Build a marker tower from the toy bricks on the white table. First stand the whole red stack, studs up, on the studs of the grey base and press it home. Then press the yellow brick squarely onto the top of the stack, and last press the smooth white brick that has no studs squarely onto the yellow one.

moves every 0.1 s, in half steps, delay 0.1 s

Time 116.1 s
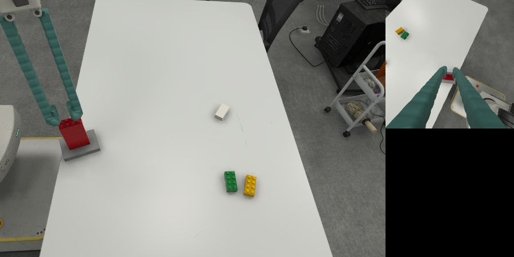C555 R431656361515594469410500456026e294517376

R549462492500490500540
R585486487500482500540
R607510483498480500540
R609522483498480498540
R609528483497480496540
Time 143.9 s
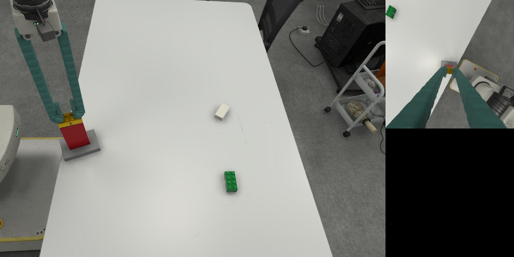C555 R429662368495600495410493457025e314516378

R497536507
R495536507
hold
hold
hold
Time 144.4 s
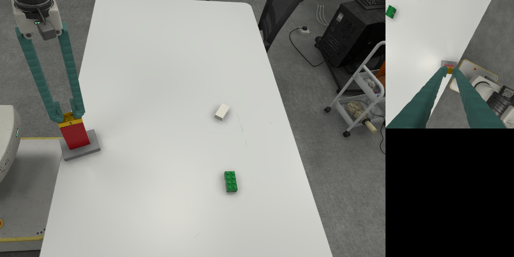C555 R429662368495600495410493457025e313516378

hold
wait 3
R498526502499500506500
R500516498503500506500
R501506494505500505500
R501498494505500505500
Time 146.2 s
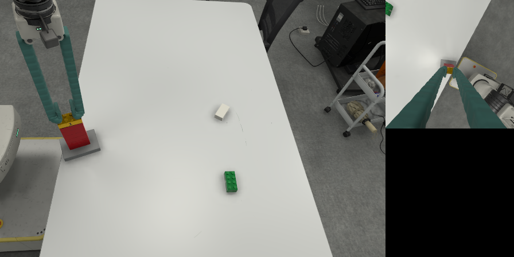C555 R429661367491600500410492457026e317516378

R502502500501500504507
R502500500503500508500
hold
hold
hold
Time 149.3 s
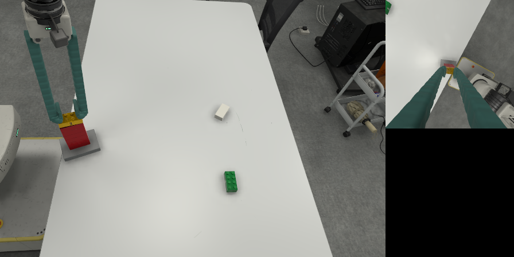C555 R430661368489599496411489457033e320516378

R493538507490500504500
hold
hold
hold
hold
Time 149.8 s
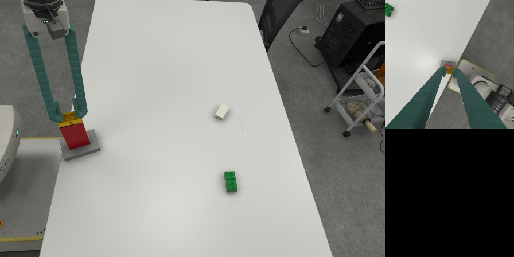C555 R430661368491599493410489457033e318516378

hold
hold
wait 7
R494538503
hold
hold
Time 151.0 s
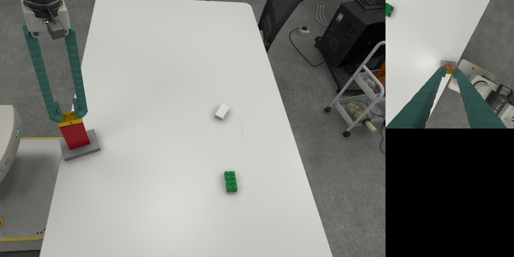C555 R430661368491599493410489457033e318516378

hold
hold
hold
hold
hold
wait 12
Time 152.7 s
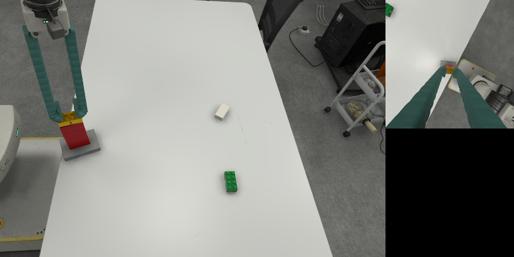C555 R430661368491599493410489457033e318516378

hold
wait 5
R496538501499496508500
R496538501499492508500
R496536499499490508500
R496536499499490508500
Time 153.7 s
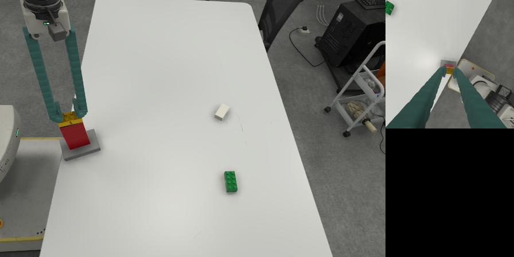C555 R430661368490599495412489454032e319516378

R496536499499488508500
R496536499499488508500
hold
hold
hold
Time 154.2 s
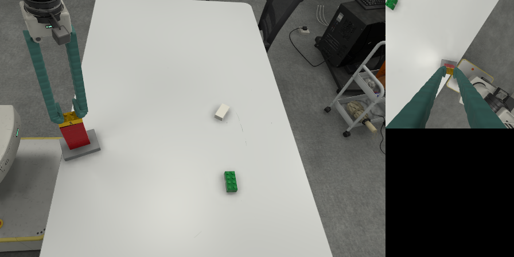C555 R431661368490599497414489449032e320516378

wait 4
R494536501495496505500
R494536501492492503500
R494536503492492503500
R492536503492492503500
R492538501492492503500
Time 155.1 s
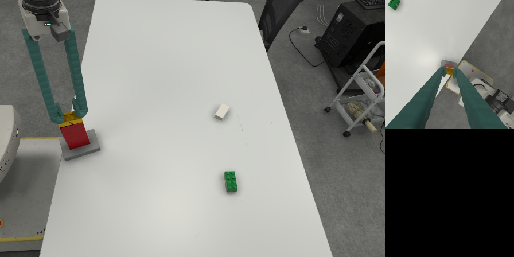C555 R431661368491599495416490447032e317516378

R492538503492490503500
hold
hold
hold
hold
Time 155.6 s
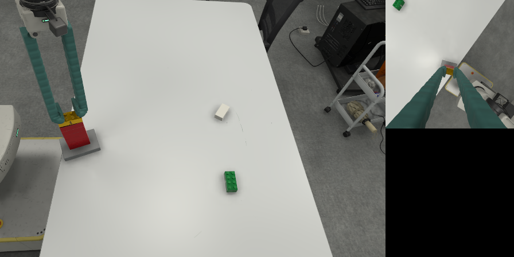C555 R430661368494600493417491444032e315516378

hold
R494536499499504508500
R494536499502510510500
R495536497504512510500
R495536497503514508500
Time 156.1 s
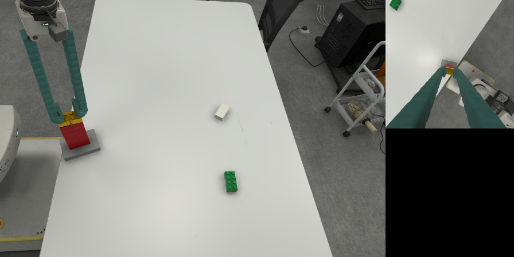C555 R430662368492600497415491448032e318516378

R495534497503516508500
R497534494501516508500
R497534496499510508500
hold
hold
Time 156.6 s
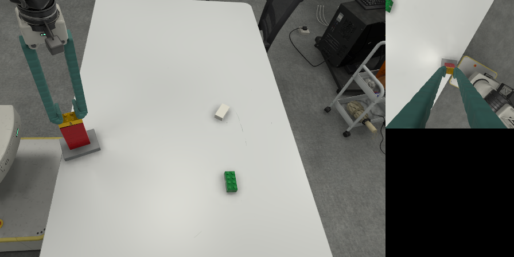C555 R430662367490599503411492455033e320516377

R495536497499504506500
R497538496503504506500
hold
hold
hold
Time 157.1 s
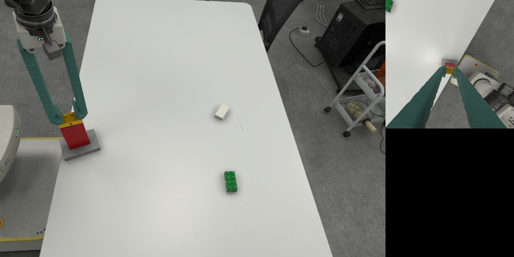C555 R430662367490599506411494455033e320516377

R496538499
hold
hold
hold
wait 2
R496536499491504506500
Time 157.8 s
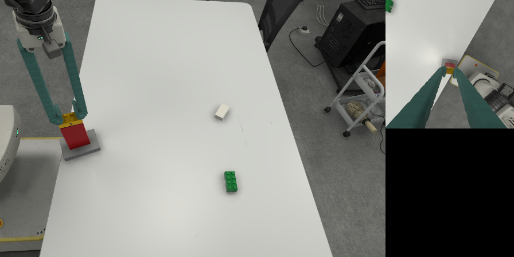C555 R430662367491599506411494455033e319516377

R494534501484502502500
R494534503482502501500
R494534503482502501500
R494534503482502501500
R492534503482502501500
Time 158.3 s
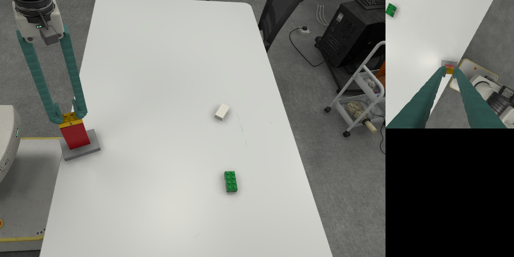C555 R430662368495600495410493456033e313516378

R492534503482502501500
R494534503482500501500
R494534503
hold
hold
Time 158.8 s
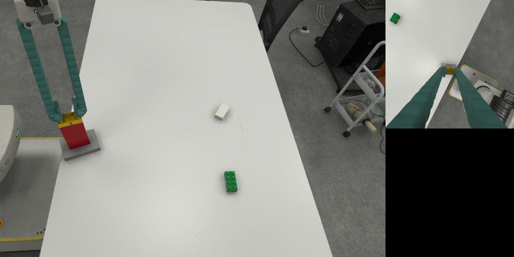C555 R430661368499599484410492458033e309516378

R494536501
R494538503
hold
hold
hold
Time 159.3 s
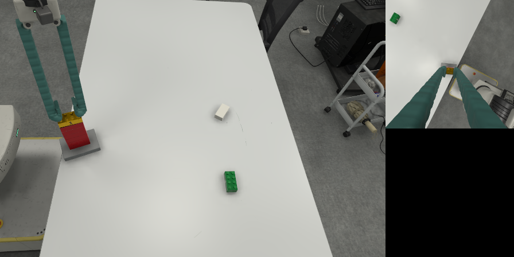C555 R430661369499599484410493458033e309516378

hold
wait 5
R496528501
R496518499497500505500
R495508497498498502500
R495498497498498500500
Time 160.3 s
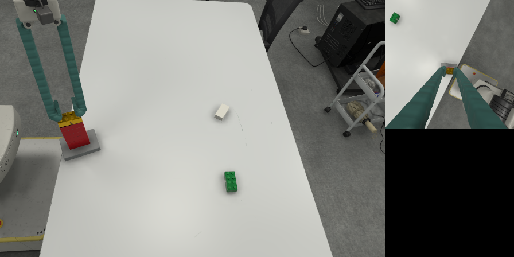C555 R429661369499599485410493458033e308516378

R497498496
hold
R502500500
hold
hold
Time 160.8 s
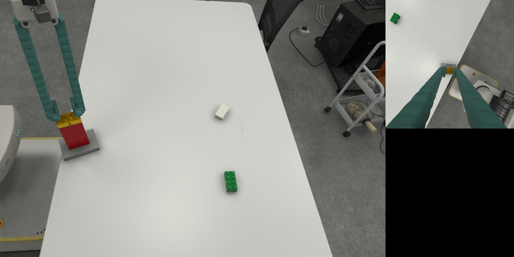C555 R429660368499599484410492457033e308516378

R499502496511500506500
R501502494524502510500
R503502491528502512500
R501502494526502510500
R499510496513500508500
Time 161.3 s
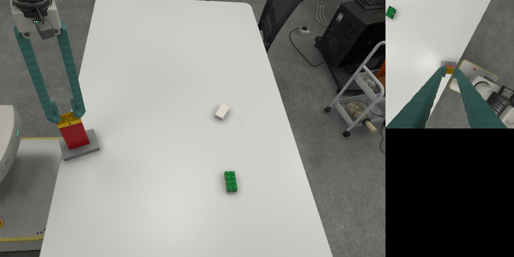C555 R429660367493600500410493457033e316516378

R500518500503500506500
R501520504
R502526502497500505500
R502528502495500507500
R504528501493500509500
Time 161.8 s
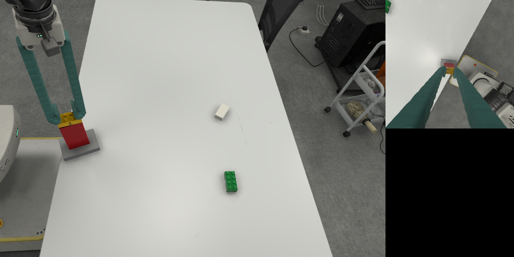C555 R430661367489599504410492457033e321516377

R502500500500500500500
hold
R500502500
hold
hold
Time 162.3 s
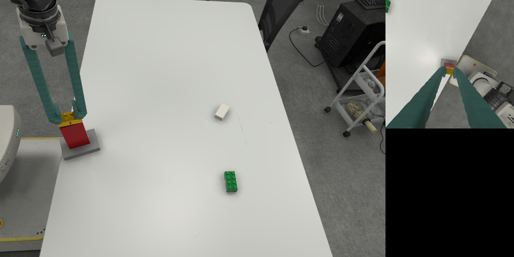C555 R430661367488599504410491457033e321516377

R496502501493500497500
R494504501489500492500
R494510501
R496516501495500497500
R498524500
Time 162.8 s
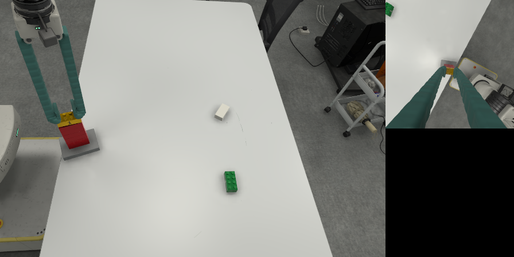C555 R429662367493600498410493457033e315516378

R496530501
R498530498500500500500
hold
hold
hold
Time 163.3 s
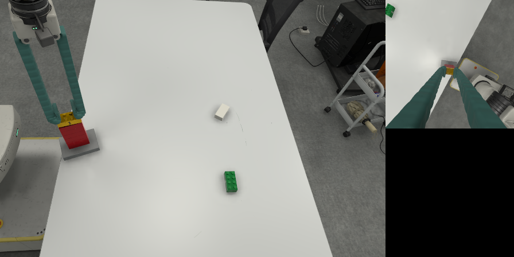C555 R429662367494600499410494457033e314516378

R498532500
R498534500500500498500
R498536498
R498538498499500496500
hold
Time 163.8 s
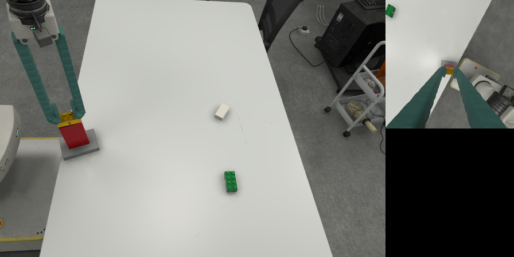C555 R429662367495600499410495457033e313516378

hold
hold
R500538500502500498500
R498538498501500496500
R498538498501500494500
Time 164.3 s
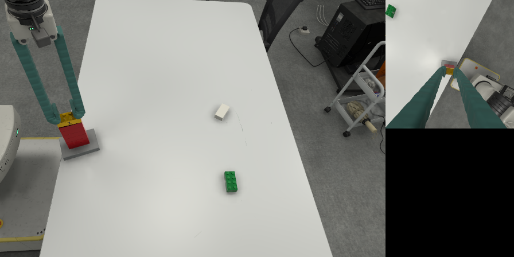C555 R429662367496600500410496457033e312516378

R500536500501500494500
R500536500
R500536500501500496500
hold
hold
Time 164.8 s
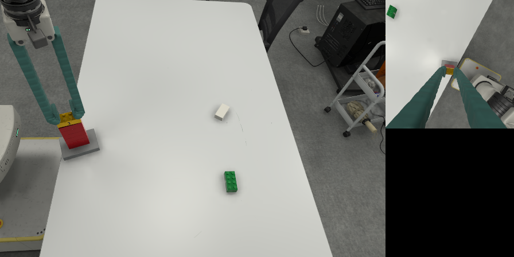C555 R429662367497600501410497457033e311516378

R500536502498500498500
R500536502494500503500
R502536502493500505500
R500536502493500505500
R500536502493500507500
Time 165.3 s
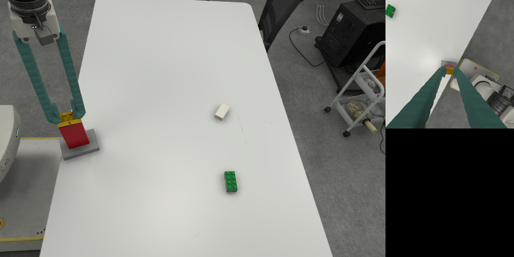C555 R429662367494600497410493457033e314516378

R500536502491500509500
hold
hold
hold
R498536498495500507500
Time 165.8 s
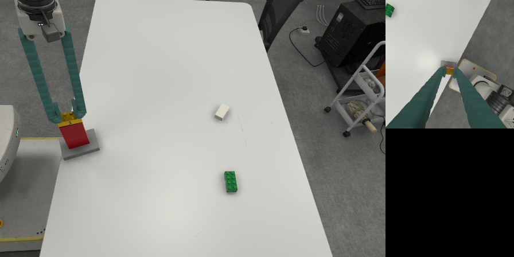C555 R430662368493600496410491457033e316516378

hold
hold
hold
hold
hold
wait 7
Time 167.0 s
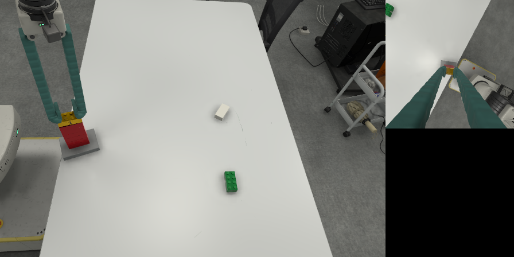C555 R430662368492600495410491457033e316516378

hold
hold
hold
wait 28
R496536499496500503500
R496536499498500498500
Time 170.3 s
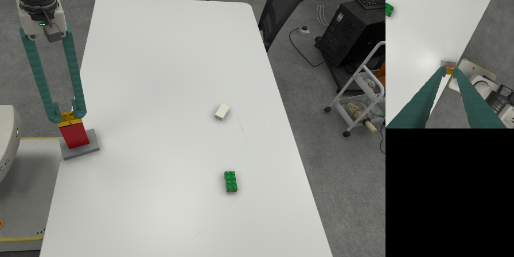C555 R430662367492600495410491457033e316516378

R494536499499500496500
R496536499501500496500
R496536499501500494500
R496536499501500492500
R498538500501500492500
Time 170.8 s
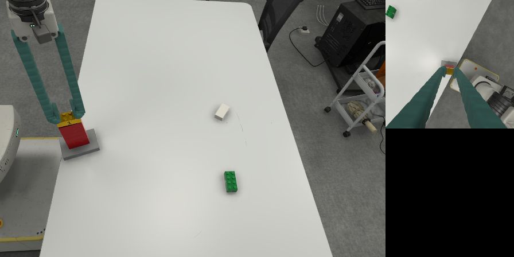C555 R429662367497600497410496457033e311516378

R498538500503500491500
R498538500503500491500
hold
hold
hold
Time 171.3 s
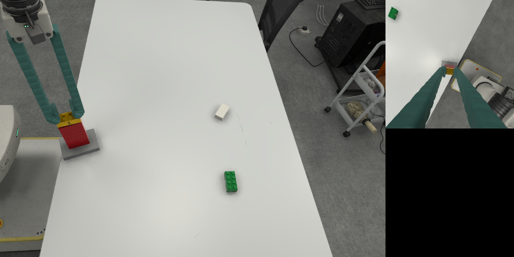C555 R428662367498600498410497457033e309516378

hold
hold
hold
hold
hold
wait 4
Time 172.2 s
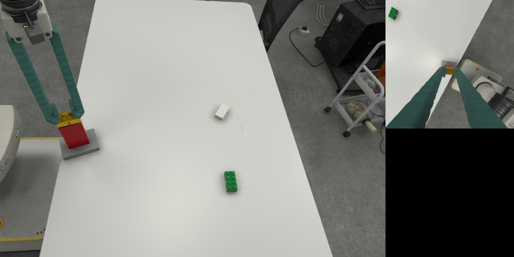C555 R428662367499600498410498457033e308516378

hold
hold
hold
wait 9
R502536502498500498500
R502536502496500503500
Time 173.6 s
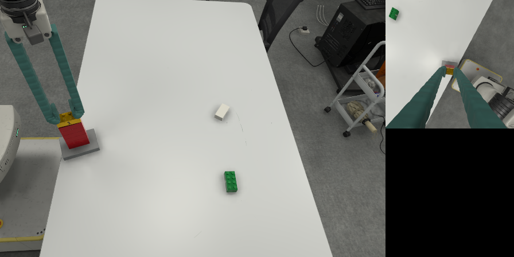C555 R428662367499600498410498457033e309516378

R502536502497500505500
R502536502497502507500
R502536502495502509500
R500534502495502509500
R500534500496502511500
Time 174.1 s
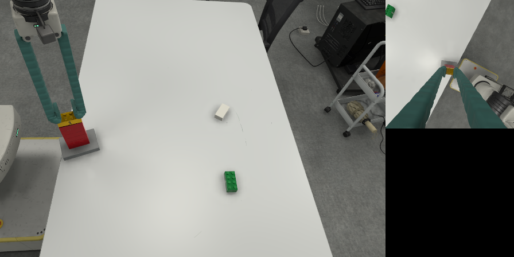C555 R429662367493600497410493457033e315516378

R500534500494502511500
R502536500492502513500
R500536502494502513500
R500536500496502511500
hold
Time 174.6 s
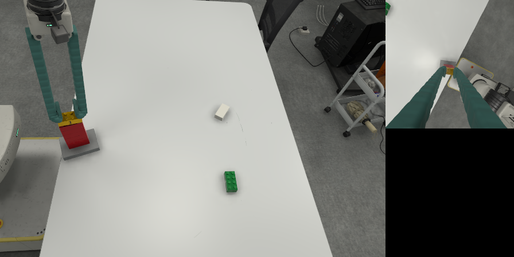C555 R430661368487599495410486458032e322516378

hold
hold
hold
hold
hold
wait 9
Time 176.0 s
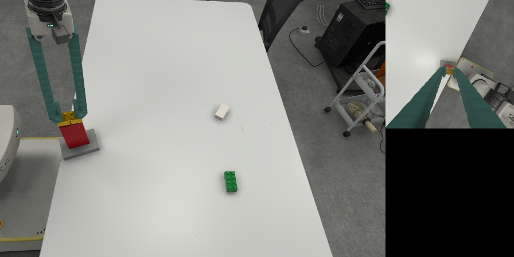C555 R430661368487599495410487458032e322516378

hold
hold
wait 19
R498536500495500507500
hold
hold
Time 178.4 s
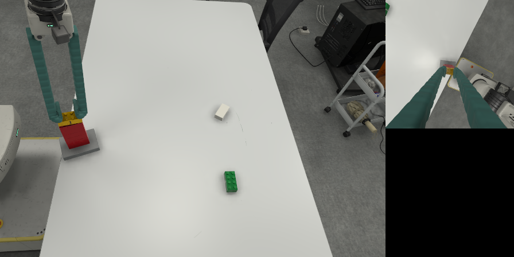C555 R430661368487599495410486458032e322516378

hold
hold
hold
hold
hold
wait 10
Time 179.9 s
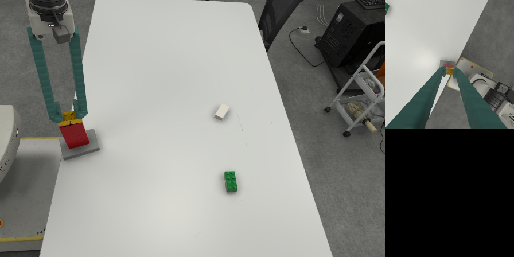C555 R430661368487599495410486459032e322516378

hold
hold
hold
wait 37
R496536499498500502500
R494536499500500498500
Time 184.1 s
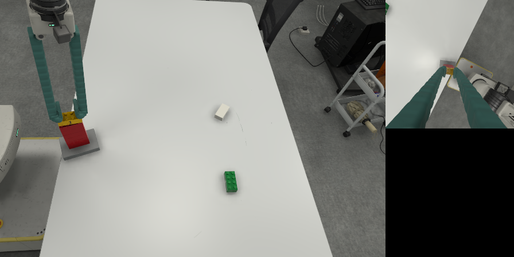C555 R430661368487599495410486459032e322516378

R494536499501500496500
R494536499501500494500
R496536499501500494500
R496536499503500491500
R496536499504500489500
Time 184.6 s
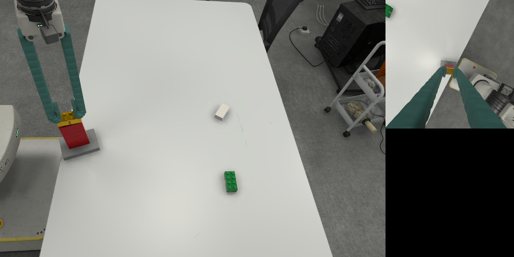C555 R429661367493600497409492458032e315516378

R496536499504500489500
R498538498504500487500
R498538498504500487500
R496538499504500489500
hold
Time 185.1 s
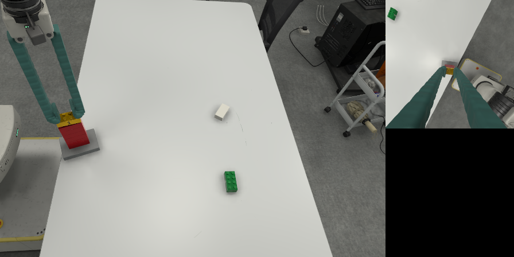C555 R429661367498600499409498458032e309516378

hold
hold
hold
hold
hold
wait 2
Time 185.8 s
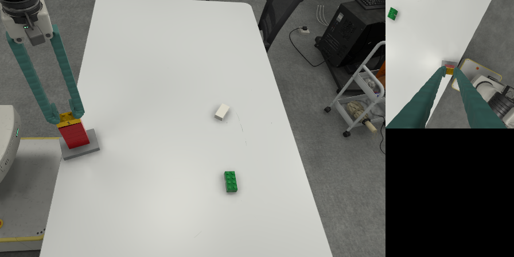C555 R429661367498600499409498458033e309516378

hold
hold
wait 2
R500538498507500495500
R501538496512498496500
R501536496514498498500
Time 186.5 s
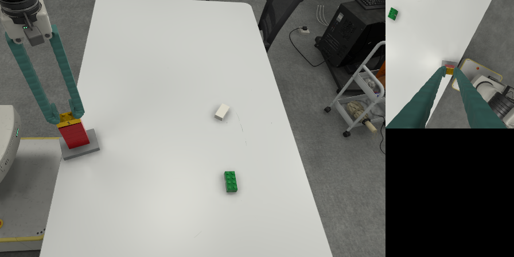C555 R429662367498600501409499458033e310516378

R501536496514498498500
hold
R502536498
hold
R502536498503498493500
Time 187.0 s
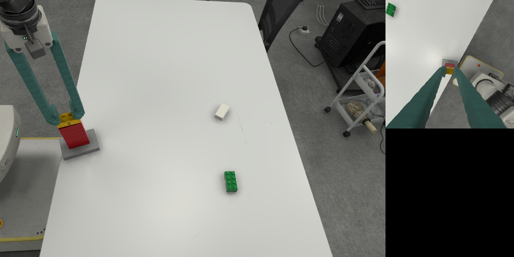C555 R429661366496600507410499457033e312516378

hold
hold
R500536500503498495500
R502536500500498498500
R502536500498498500500
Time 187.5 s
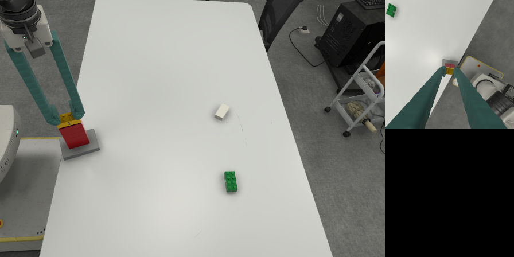C555 R429662366496600506410499457033e313516378

R502536502496498503500
R502536502497498505500
R500536502495498507500
R500534502495498509500
R498534502493500509500
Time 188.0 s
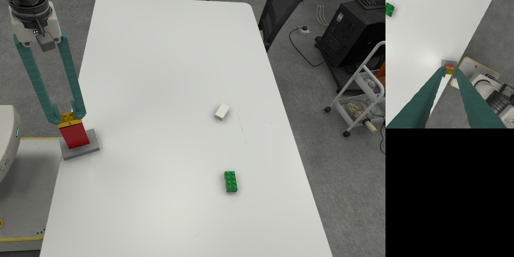C555 R430662367493600500410493457033e317516378

R498536502494500511500
R498536500
R498536500497500509500
hold
hold
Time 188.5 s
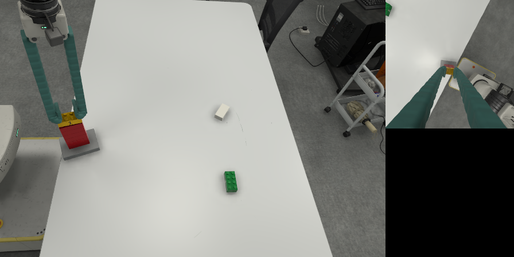C555 R430661367490599497410490458033e319516378

hold
hold
hold
R496536499499498506500
R496538499499498504500
R495538497498498502500
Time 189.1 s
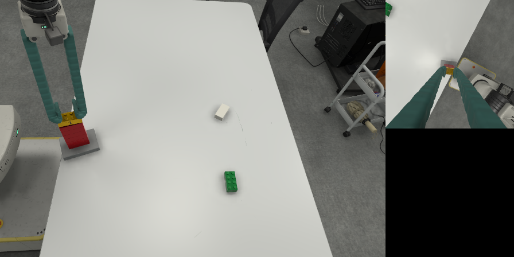C555 R430662367491600497410491457033e317516378

R495538497498496502500
R496538499498496502500
R496538499496496503500
R496538499496496503500
hold
